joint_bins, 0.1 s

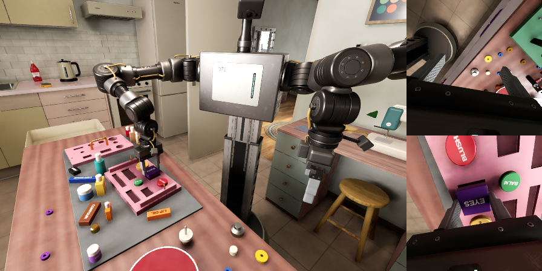R joints 88 40 -114 121 -69 -14 -82, 410 -267 900, 0 0 -100, 95 -31 0, 55. L joints 117 48 -115 121 -77 13 70, 451 330 1083, 0 0 -100, 100 0 0, 110. Torso joints 809. Base. Camera 947 266 1413, -80 -41 -43, -46 89 2

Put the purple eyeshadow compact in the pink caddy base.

127 127 128 128 128 127 128 115 128 128 128 128 128 128 128 255 128 128 128 128
